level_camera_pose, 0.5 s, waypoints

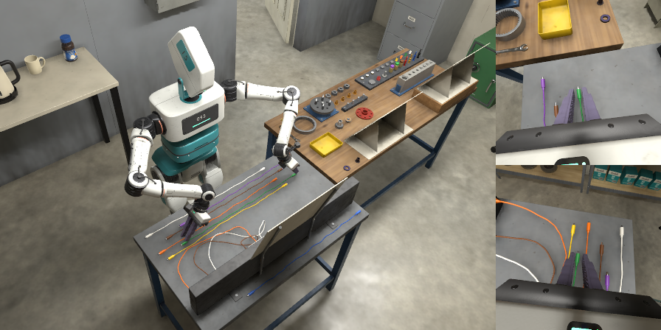R -211 1663 1068, -38 87 -32, -64 0 77, 19. L 320 1661 1500, 39 86 32, 62 0 -78, 19. Base. Camera 1716, 3 74 68, 100 -4 0
R447916517462587468436500577019 L580915625539586532562500422019 B500500500

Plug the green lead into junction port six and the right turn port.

R447925517461587469438500578019 L580925625538587531563500422019
